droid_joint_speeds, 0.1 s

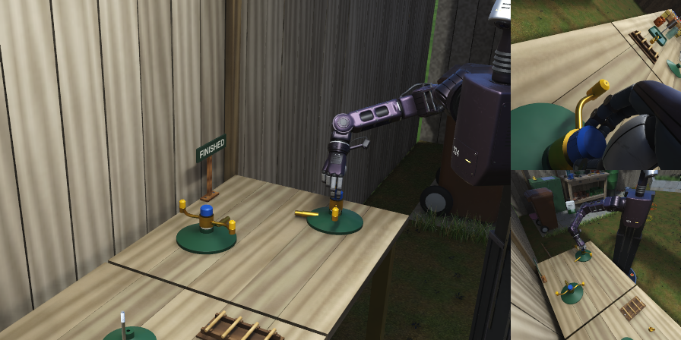R joints -40 67 22 99 107 -63 -80, 294 -385 96, 0 0 -100, 41 91 0, 26, tips 12 20 104, 20 59 105, 5 58 105, -8 34 52, -17 34 47. Torso joints 787. Base. Camera 780 1234 849, -14 -91 -38, -99 13 3

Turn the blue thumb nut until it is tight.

[-0.32, -0.12, 0.21, 0.17, -0.19, 0.46, 0.60, 0.87, 0.005, 0.000, -0.010, 0.000, 0.000, 0.000, 0.000, 0.000, 0.000, 0.000, 0.001, -0.011, 0.000, 0.000, 0.000, 0.004, 0.000, 0.000, 0.00]
